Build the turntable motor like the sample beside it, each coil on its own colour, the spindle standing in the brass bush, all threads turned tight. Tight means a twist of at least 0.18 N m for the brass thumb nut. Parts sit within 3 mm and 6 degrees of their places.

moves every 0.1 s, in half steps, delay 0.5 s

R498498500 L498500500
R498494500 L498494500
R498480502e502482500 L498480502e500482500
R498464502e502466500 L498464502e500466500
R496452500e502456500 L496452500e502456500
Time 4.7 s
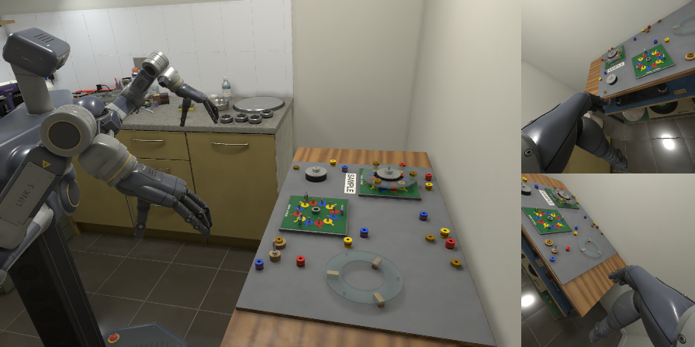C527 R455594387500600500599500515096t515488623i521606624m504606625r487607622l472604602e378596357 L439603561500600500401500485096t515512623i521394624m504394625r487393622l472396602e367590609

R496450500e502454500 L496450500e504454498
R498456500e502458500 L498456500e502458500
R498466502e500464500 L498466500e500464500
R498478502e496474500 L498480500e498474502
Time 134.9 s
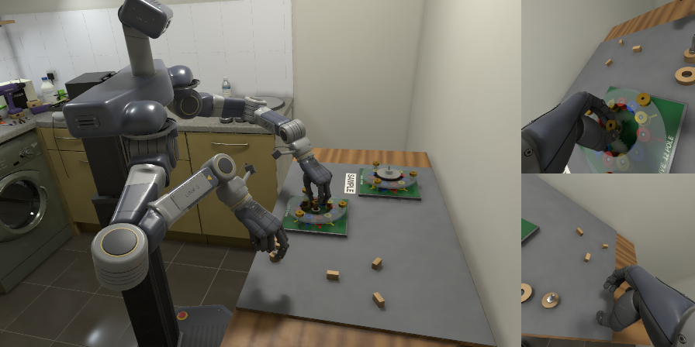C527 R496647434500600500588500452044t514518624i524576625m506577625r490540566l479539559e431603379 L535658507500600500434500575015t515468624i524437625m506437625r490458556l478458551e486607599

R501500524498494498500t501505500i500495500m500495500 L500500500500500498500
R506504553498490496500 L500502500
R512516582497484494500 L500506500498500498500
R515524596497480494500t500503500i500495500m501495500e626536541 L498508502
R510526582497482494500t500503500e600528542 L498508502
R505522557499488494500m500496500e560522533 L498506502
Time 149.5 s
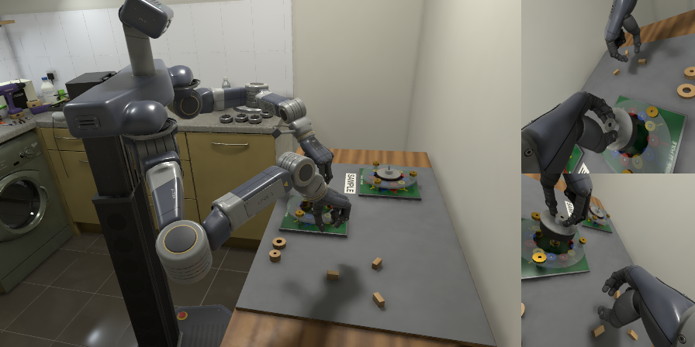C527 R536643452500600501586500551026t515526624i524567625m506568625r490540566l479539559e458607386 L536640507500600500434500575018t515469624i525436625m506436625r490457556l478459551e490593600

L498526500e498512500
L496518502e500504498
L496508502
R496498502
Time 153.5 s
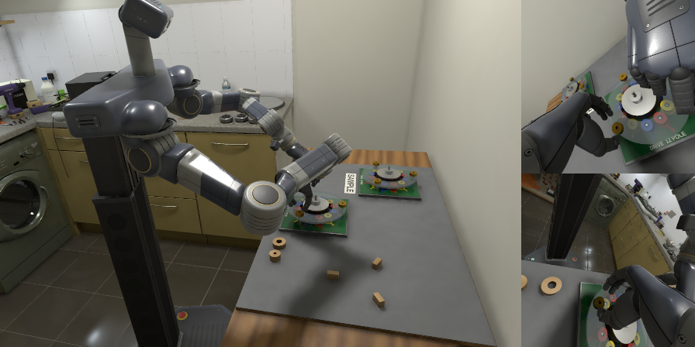C527 R520651492500600500427500569034t515523624i524572625m506572625r490540566l479539559e494606418 L530651528500600500402500519038t515480624i523427625m506427625r490460566l478461559e480601609

R498500498
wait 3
R500512500t500502500m500499500 L498512498t500499500m500501500
R500524498t501513497i499495499m500494498r500500499l500501499 L496524498t501489498i500505499m500506498r500500499
R500526498t500503500i500500501m500499500r500500501l500500501 L496526498t500497500i500503500m500504500r499500500
R498520500t501513497i499494499m500493498r500500499l500500499 L498520500t500491499i500504500m500505499r500500499
R498510500t499494502i501500501m500501501r500500501l500500501 L498512500t501480494i499510498m499510497r500500497l501500498
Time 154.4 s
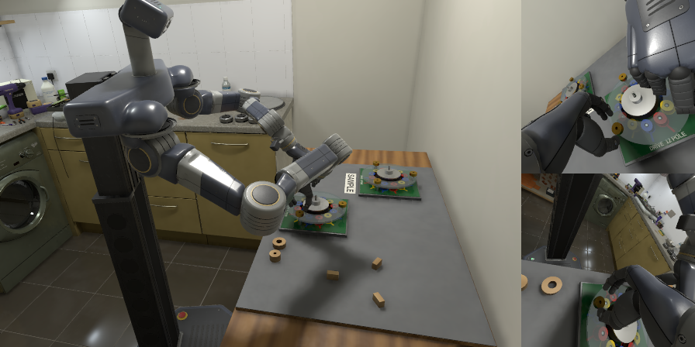C527 R521651491500600500427500569034t515523624i524572625m506572625r490540566l479539559e494606418 L530651527500600500402500520038t515480624i523427625m506427625r490460566l478461559e480601608

Lt500498500i500501500m500502500r501500500l501500500
Rt499492502 Lt500506502m500497502r500500501l500500501
R498500500t500496500i500501500 Lt499509502i501495502m500495502
R498500500t500499500 Ll500500501
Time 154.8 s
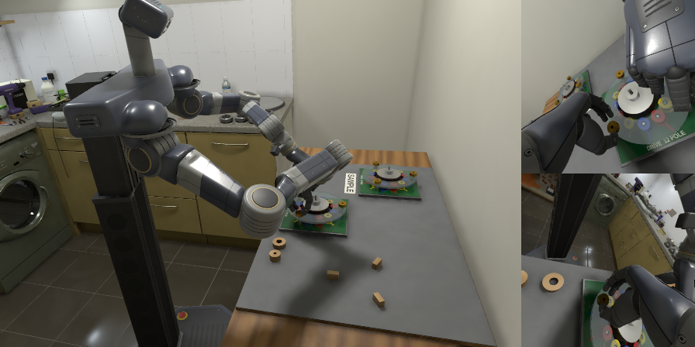C527 R521657491500600500427500569024t515530623i523569625m506568624r490540566l478539559e493609419 L529657527500600500402500520028t515474624i523430625m506431625r490460566l478461559e480604608

Lt500502500i500499500m500499500
R496498500500496500500t501504500i500498500m500499500 L496498500500496498500t500498500i500501500m500501500
R498498500500492500500t501509498i499496499m500497499r500500498l501500498 L496498500500492498500
R498500500t500504500i500499500m500499500r500500499l501500500 L498500500i500501500
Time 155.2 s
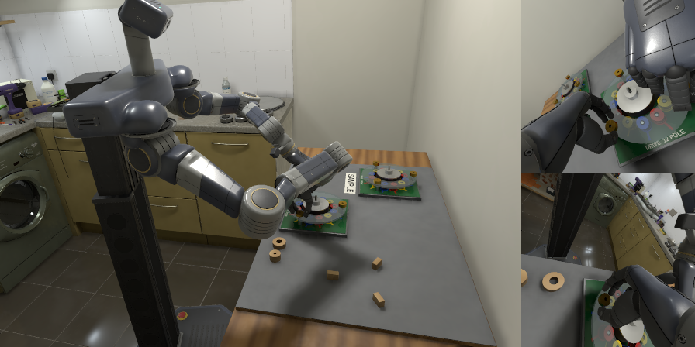C527 R521657491500600500427500569030t515524625i524569625m506569625r490540566l478539560e493609419 L529657527500600500402500520028t515474625i524431625m506431626r490460566l478461559e480604608

R498500500500504500500t500498500r500500501 L500500500500504500500
R498500500500506500500r500500501l500500501
R498498500500504500500 L498500500500504500500
hold
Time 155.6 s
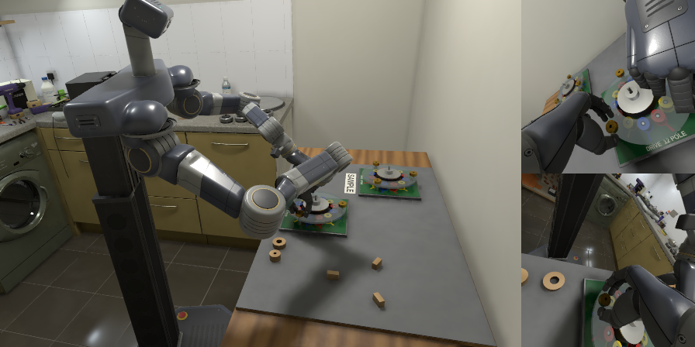C527 R521657491500600500425500566026t515527624i524568625m506568625r490540566l478539559e493609420 L529657527501600500401501517029t515475625i524431626m506431626r490460566l479461560e480605607

L498498500500500500500
hold
hold
R498500500500502498500t500504500i500496500m500496500 L496500500500502500500t500494500i500505500m500506500
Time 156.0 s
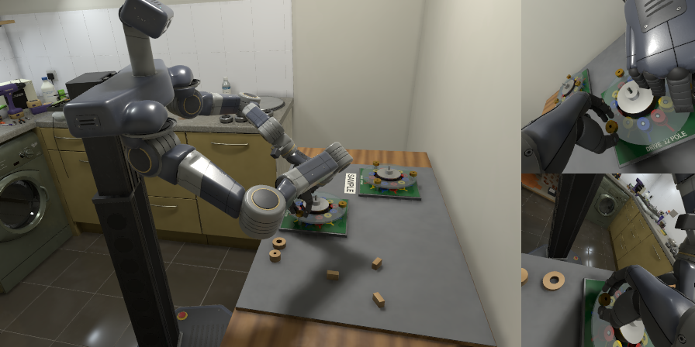C527 R521657491500600500427500568027t515526624i524568625m506568625r490540566l479539560e493609419 L530657527500600500402500519028t515475625i524432625m506431626r490460566l479461560e479605608

R498500500500506498500e499496494 L496500500500506500500
R496500500500508500500t500504500i500495500m500496500 L498498500500508500500t500497500i500503500m500503500
R498498500500508500500t500499500i499500500m501500500 L498498502500508500500t501493498i500503499m500503498l500500499e499486506
R498498500500512500500t501507498i499497499m500497499r500500499l500500499 L500498502500510500500t501485495i499506498m500507496r500500497l500500497e497488508
R498500500500522500500t502516495i499493498m500493497r500500497l500500497 L498498500500520500500t501482494i499507498m500509496l501500497e493490509
R498500500500552500500t502522493i499490497m499490496l501500497 L498500500500550500500t500489497i499504499m500505498r500500497
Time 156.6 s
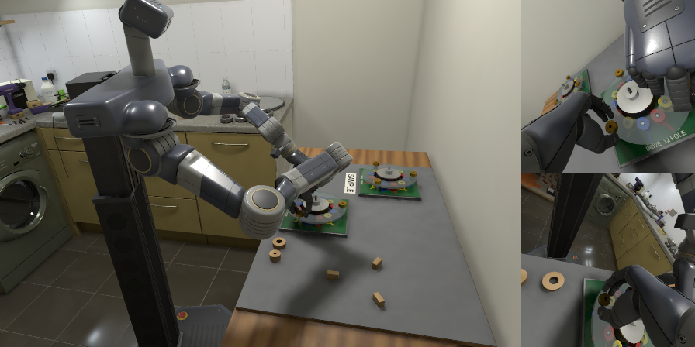C527 R521657491500600500428500569024t515527624i524566625m506566625r490540566l479539560e493609418 L529657527500600500402500520023t515472625i524434626m506434626r490460566l479461560e479605608

R498500500500584500500t502520494i499490497r500500497e449522441 L498500500500576500500t500486495i499505498m500507497r500500497l501499498e486440529
R498498500502588498500i498490497m500490497r500500497l501501498 L498498500500576500500t499487496l501500498
R498498500502578498500l500500498 L500498500498568500500t499485495i499506498r500500497l500500498
R498500500500574500500m500490496r500500497l500500498 L500498500498566500500t500482494i499507498m500509497r500500497l500500498
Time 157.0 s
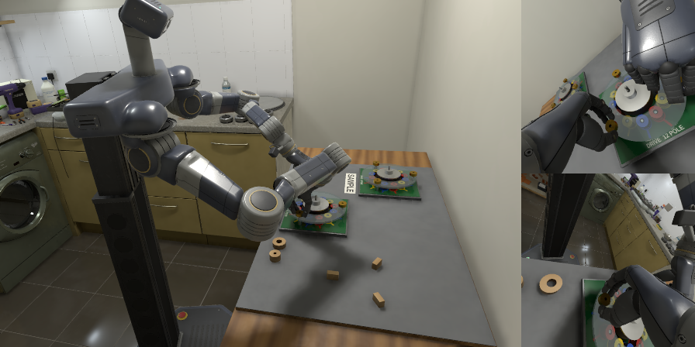C527 R521657491500600500434500576020t515529624i523564625m506564625r490540566l479539559e491610416 L529657527500600500404500528018t516469624i524437625m506436625r490460564l478461558e478602610

R498500502500574500500t501513496i499493498m499493497r500500497l500500498 L500498500500566500500t499485496i499505499m500507498l500500498
R500500500500576500500l500501498e465532490 L500498498500568500500t499483494i499507498m499508497r500499497l500499498
R500500500500580500500t501513496i499494498r500501497l500501498 L498498498498572500500t499481493i499508497m499509496l500499498
R500500500500588500500t501514496l500501498 L498498498498578500500
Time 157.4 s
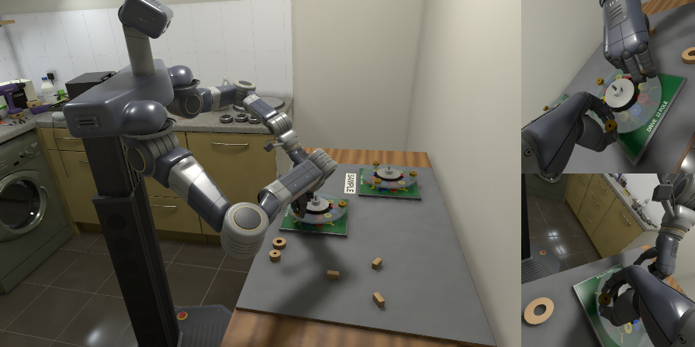C527 R521657491500600500479500598017t515531624i524563625m506563625r490540562l479539556e482613407 L529658527500600501426499567017t516469624i523437625m506436625r490460561l479460555e476593614

R500500500500594500500t502518494i499492497m500492496 L498498498500584500500t499483494i499506498m500508497r500499499l500499499
R500500500500598500500t503521493i499491497m500491496r499501499l500501499 L498498498500588500500t498482494i499507498
R500500498500602500500 L498496496500592500500e559496429
R500500498500604500500t503522493i499491498m500490497r499501499 L498496496500592500500t498481494r499499499
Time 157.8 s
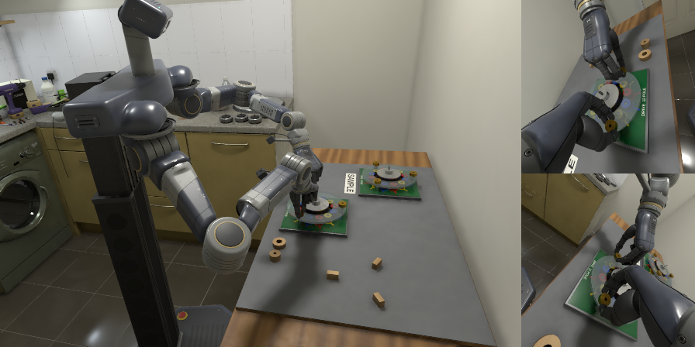C527 R521657491500600500542500591018t515530624i523563625m506563625r490540559l479540553e472620401 L529658527500600501474499596017t516469624i523438625m506436625r490459558l479460553e478597612

R500500498500588498500m499490496r500502499e541516573 L497496496500578500500
R500498498498548498500 L497496496502542500500
Rt504520494i498493497 L497496496502514500500t498483494i499506498m500508497r500499500
Rt504517495i498494498m500492497 Lt497485495m500507497
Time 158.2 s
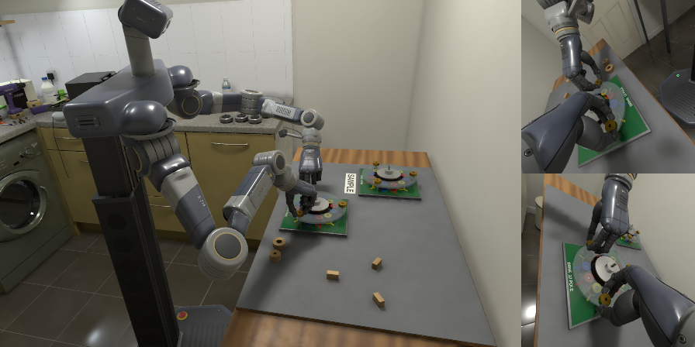C527 R521657492500600500587500550017t514530624i524562624m506563625r490541557l478541551e472627407 L530658528500600500528500596016t517469624i524438624m506436625r490459557l478459551e484601604

Rt504515495i499495498m500493497 Lt497486495i499505498
Rt502509497i500496499m500496498 L497498496502498500500t498491497i499503499m500504498
R500500496500494502500t500502500i500499500m500499500 L497498496502494500500t500498500i500501500m500501500
R500500498500474502500t499499500i500501500m500501500 L497496496500478500500t500501500i500499500m500499500e490500517
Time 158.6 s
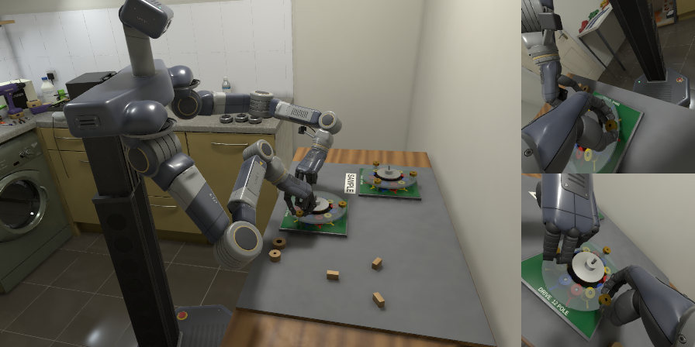C527 R521657492501600501600499492017t514530624i524561625m506563625r490543556l478542551e479632420 L530658528500600500573500569016t516468624i524438625m506436625r490458556l478459551e494599591

R500500498498436500500t499498500i500502500m500503500 L496498498500444500500t500502500i500497500m500497500
R498500498498408500500t499498500i500504500m500504500e467464420 L496500500502418500500t500502500i500496500m500496500e454512567
R496500498500398500500 L496498500500410500500m500497500
R496500498500398500500t500499500 L496498500500412500500t500501500i500499500e448500560
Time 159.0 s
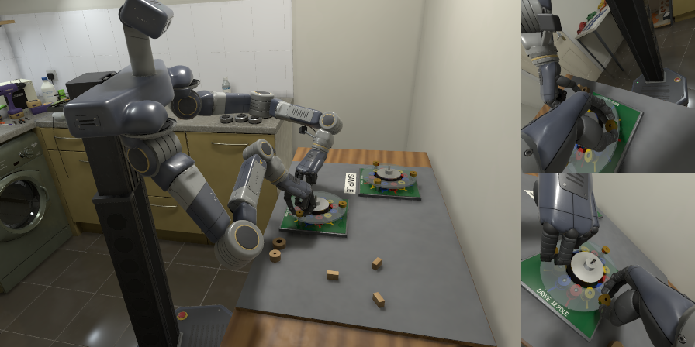C527 R521657492501600500600499493018t515529624i524562625m506563625r490543556l478542551e478632420 L530658528500600500572500569018t516469624i524437624m506436625r490457556l478459551e493599592

R498500500502404500500i500502500m500501500r500498502l500499501 L496500500500416500500i500501500
R498498500502410500500t501500500m500501500r500499504l501497503 L498498500500420500500t500500499e465474542
R500498498502414500500t501500500r500498507l501498505 L498498500498424500500t500501499i499500500r500501502l500501502
R500498500502418500500i500501500l500499503 L498500500498428500500t499501500i500499500r500504504l500501503
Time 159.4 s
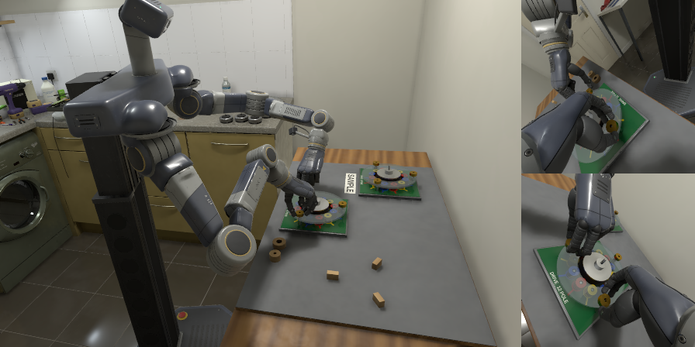C527 R521658491500600499590500543024t514526624i524565625m506566625r490543556l478542551e473625406 L530657527500600501534499594024t516473625i524434625m506433625r490457556l478459551e484601604

R500498502502420500500r500500504l500500502 L496500500500430500500i500498500r500502506e489500509
R498498500500418500500r500500502l500500502 L496498498500428502500r500501504l501501505e484560498
R498498500500416500500r500500502 L500498498500424500500r500501503e482604482
R498498500500410500500 L502498502500418498500r500500502l501501504e492600465
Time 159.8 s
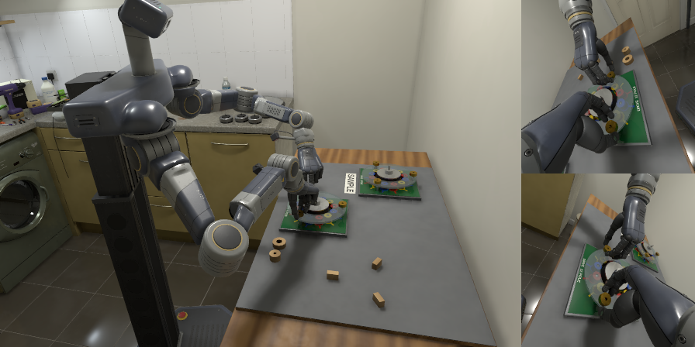C527 R521658491500600499540501592027t514526624i524567625m506568625r490542559l479539553e475615400 L530657527500600501472499596025t516473624i524434625m506432625r490457556l478459551e476596614

R498500500500402500500r500500502l501500502 L500498502500410500500i500500501r500500502
R498498502500424500500r500499501 L500498502500430500500r500500502
R498498502500466500500 L500500500502468498500r500500502l500500501
Rl500500501
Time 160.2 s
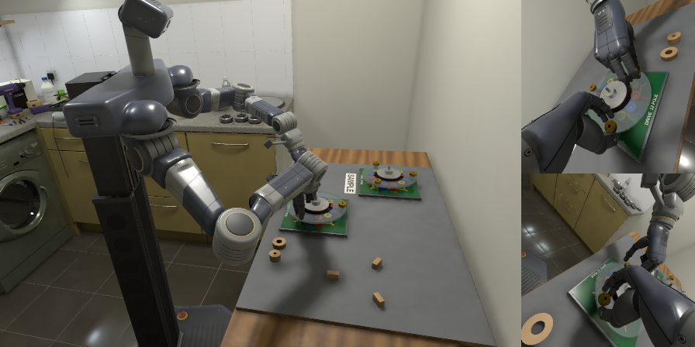C527 R521658491500600500479500598027t515526624i524568625m506568625r490541564l478539557e484612408 L529657527499600500426499567027t515474624i524432625m506432625r490460562l478460556e473606613

Lr500499501
Rt500501500 Lt500499500i500502500
Rt500505500i500495500m501495500 L498500500500502500500t500495500i500506500m500505500
R498500498500504498500 L500500500500504500500
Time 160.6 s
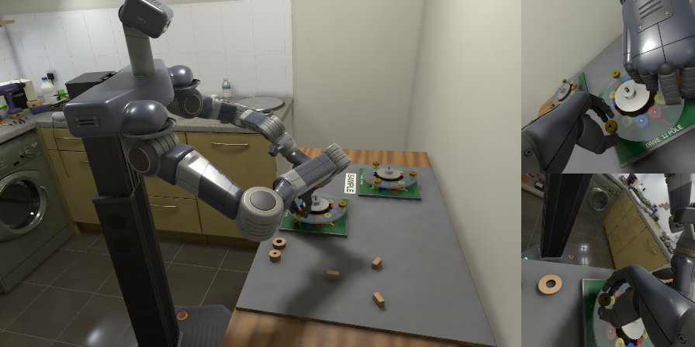C527 R521657492500600500429500571027t515526624i524568625m506568625r490541566l479539559e493608418 L529657527500600499402500522027t515474624i524432626m506432625r490460564l479461559e474616607

R498500498500508498500t500504500i500495500 L498500502500506500500t499496500m500505500
R498498500500508500500t501503499i500500499m500500499 L498498502500508500500t500496499i499502499m500500499
R498500500500510500500t502511497i499497499m499496498r500501498l500500498 L498498500500510500500t500489497i499506498m500503498r500500498l500500498
R498500500500514500500t503519493i498493497m499492496r500500497l501500497 L500498500500514500500t501486495i498508497m500505497r500500497l501500497
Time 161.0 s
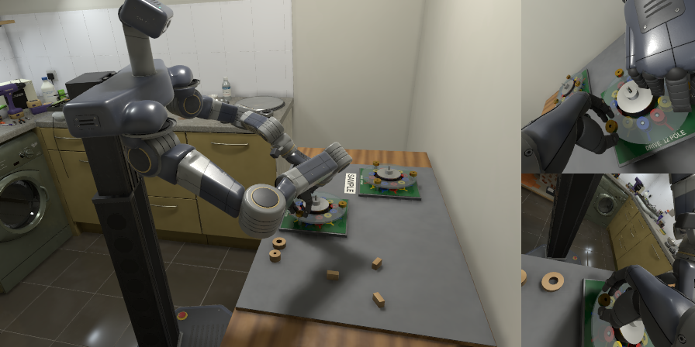C527 R521657492500600500427500569027t515526624i524568625m506568625r490540566l479539559e493608419 L529657527500600500402500519026t515474624i524433626m506432625r490460566l479461559e475616606

R498498500500540500500t503521493i498491497m499490496e479508471 L498498502500536500500t500489497i499506498m500504499
R496498500500574500500t502514496i499493498m500493497r500500497l501501497 L498500502502568500500t500486496i499507498m500504499r500500497l501499497
R496498502500592498500m500493498r500500497e445520439 L498500500500582500500t500483495i499509497m500506498r500500497e494444534
R498498502500590500500l500500498 L498498502498580500500t501481494i498510497m499508497l500500498
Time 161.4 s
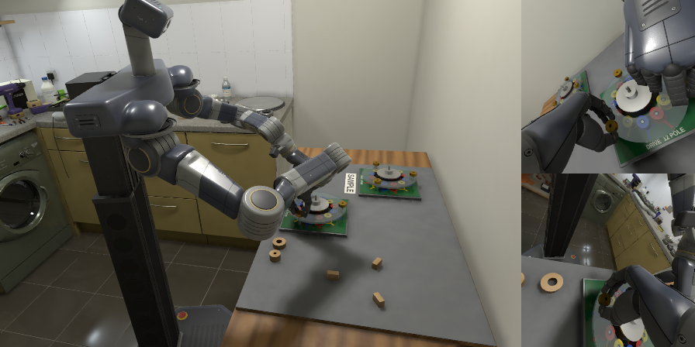C527 R521657491500600500431500572021t515529624i524564625m507565625r490540566l479539559e492609417 L529657527500600500403500524020t516471625i524437626m506436625r490460566l479461559e474616607

R500498500502586500500t501514496r500500497l500500498 L500498502498578500500r500500497l500500498
R498498500502588500500e453526472 L502500500500578500500l500500498
R498498502500590500500r500501497l500501498e452558498 L500498500498580500500t500483494m500507497r500499497l500499498
R500500502500590500500t501516495i499493498m500492497l500501498e460568515 L500498500498582500500i499509497m500506497l500499498
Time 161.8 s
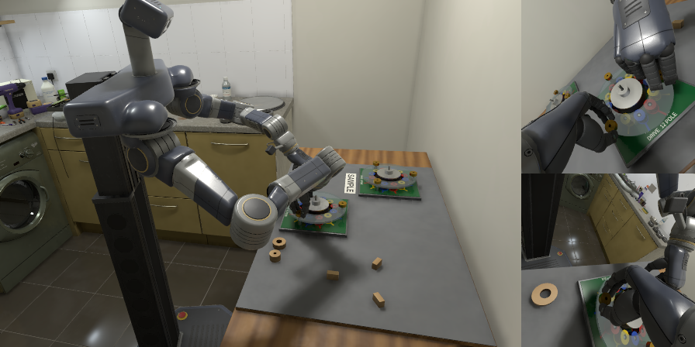C527 R521658491500600500457500590018t515531624i523564625m506564624r490540563l479539556e487611411 L529658527500600501414499551018t516470624i524437625m506436625r490460563l479461556e472612611

R500498500500594500500t502519494i499492498m499490496 L500498500498582500500t499484495
R500498500500598500500t503521493r499501499l500501499 L500498498500586500500m500506498r499499499l500499499
R502500500500600500500l500501499 L500498498500590500500t499483494l500499499e560490437
R502498498500602498500t503522493i498491498m500489496 L498498498500592500500
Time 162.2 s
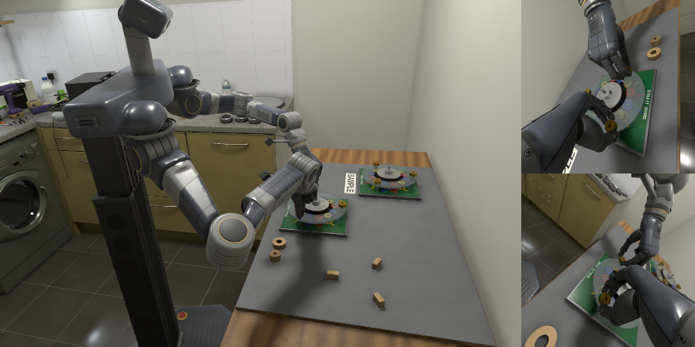C527 R521658491500600500523500597018t515531624i524564625m506564625r490540559l479540554e475616401 L529658527500600501457499590017t517469624i523438625m505437624r490460559l479460553e474604613

R502498498498602500500t503521493m500490496r500501499e544524584 L498498498500590502500r500499499e559472425
R502498498498574500500e543502562 L498498496498564502500
R500498498498532498500t502518494i499494498m500492497r500502499 L498498496498528500500
Rt503516495i500496498m500494497
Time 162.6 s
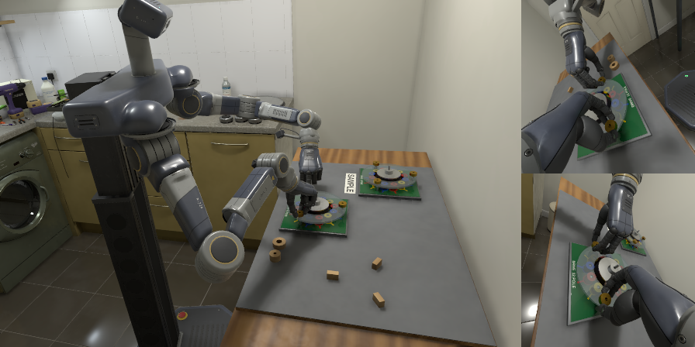C527 R520658492500600500581500559017t514531624i524562625m506564625r490541557l478541552e470629406 L529658528500600501518499598017t516469624i524438625m506437624r490459557l478459552e482606605

Rt503513497i500497499m500495498
Rt502511497 Lt500485495i499508497r500499500
R500498498498496502500t501505499i499498500m500497499 L497498496500498500500t500493498i500504499m500503499
R500498498498490502500t499500500i499500500m500501500 L497498496500492500500t500501500i500499500m500499500r500501500
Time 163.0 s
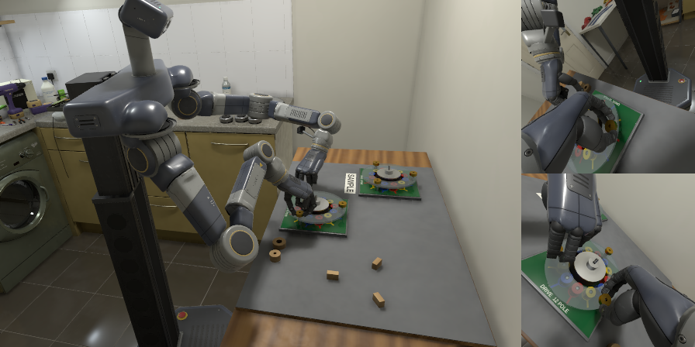C527 R521658492501600501600500493017t514530624i523562625m506563625r490542556l478542551e477634421 L530658528500600500572501569017t515469624i524438625m506436625r490458556l478458551e493601591

R500500496498462500500t500499500i500502500m500502500 L498498496502464500500t500501500i500498500m500498500r500501500e485502526
R500500498498422500500t500498500i500503500m500503500 L498498498502430500500t500502500i499497500m500497500
R498500498500400502500t500498499i500504500m500504500e468460418 L496498500500412500500t500502500i500497500m500497500e447514570
R496500498500394500500 L496498500498406500500
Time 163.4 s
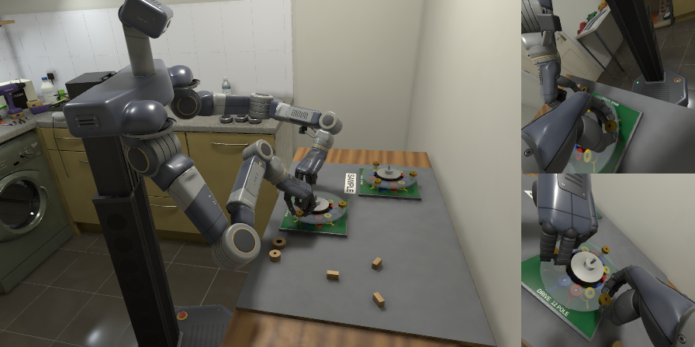C527 R521658492501600501600499492018t514530624i524562625m506564625r490543556l478542551e477634422 L530658528500600500573500569017t515469624i524438625m506436625r490458556l478458551e493601591

R496500498500396500500i500502500r500499501l500499501 L498498500500410500500i500499500m500499500e447502558
R498500498500402502500r500498504 L498500500500416500500i500498500r500500501l500500501
R500498498502408500500t501500500i500501500r500498506l501498505 L500500500500420500500r500501502l500502502e469476537
R500498500504414500500r500499503l501499504 L498498500498422500500t500501500r500501506l501503503
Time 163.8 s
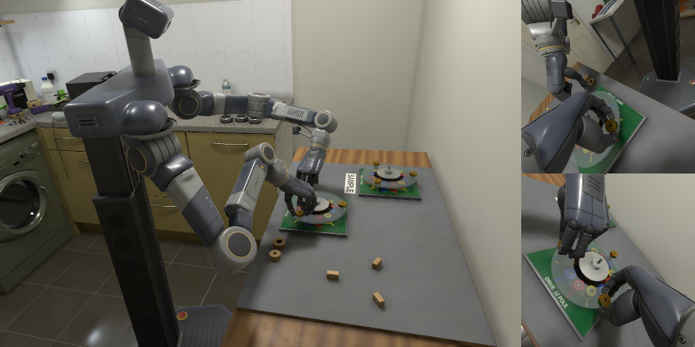C527 R521658492500600499595500532024t514526625i524565625m506566625r490543556l478542551e472629409 L530658527500600501543499590022t515472624i524435625m506434625r490458556l478458551e486603602

R498498500502418500500r500497504 L496498500498426500500r500501505l501503504e482498514
R498498502500414500500r500498504l501499503 L496498498500426500500l501501505e480556498
R498498502500410500500 L498498498500420500500r500500502e483592478
R498500500500404500500l500499503 L502498502500414500500r500500502l500500503
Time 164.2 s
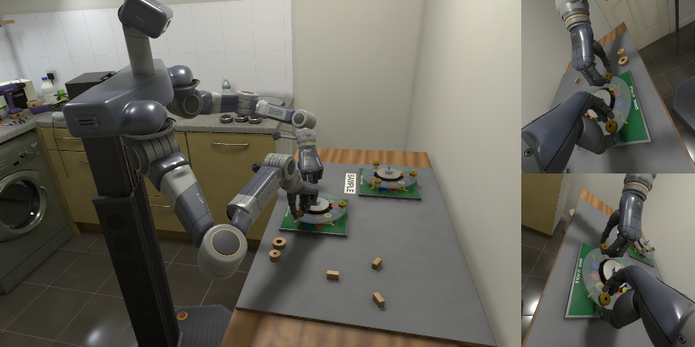C527 R521658491500600498546501589027t514525624i523567625m506568625r490542558l478541552e474618401 L529658527500600501478499597026t515473624i524433625m506432625r490458557l478458551e476601612

R498500500500398500500r500501501 L500500502502408500500r500500502
R498498500500420500500r500501501 L500500500502426498500r500500502l500500502
R498498500500462500500r500501501l500501501 L500498500502464498500r500500502
hold
